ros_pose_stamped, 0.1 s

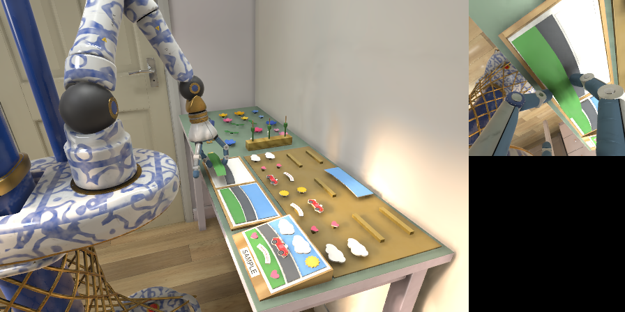R 339 153 37, 12 -16 -98, 48 -86 20, 91, tips 0 1 141, 41 24 147, -97 56 127. Base. Camera 191 -660 470, 25 86 -44, 96 -29 -3
pose: {position: {x: 0.3392, y: 0.1531, z: 0.0365}, orientation: {x: 0.963, y: 0.251, z: 0.037, w: 0.092}}
gripper: {position: 0.0909}
thumb: {thumb_x: 0.0000, thumb_y: 0.0013, thumb_z: 0.1413}
index: {index_x: 0.0407, index_y: 0.0235, index_z: 0.1466}
middle: {middle_x: -0.0972, middle_y: 0.0559, middle_z: 0.1271}
base: {forward: 0.0000, left: 0.0000, turn_left: 0.000}

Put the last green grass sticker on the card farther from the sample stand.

pose: {position: {x: 0.3341, y: 0.1530, z: 0.0287}, orientation: {x: 0.963, y: 0.251, z: 0.034, w: 0.092}}
gripper: {position: 0.0902}
thumb: {thumb_x: 0.0000, thumb_y: 0.0014, thumb_z: 0.1411}
index: {index_x: 0.0395, index_y: 0.0230, index_z: 0.1466}
middle: {middle_x: -0.0969, middle_y: 0.0562, middle_z: 0.1273}
base: {forward: 0.0000, left: -0.0001, turn_left: 0.000}
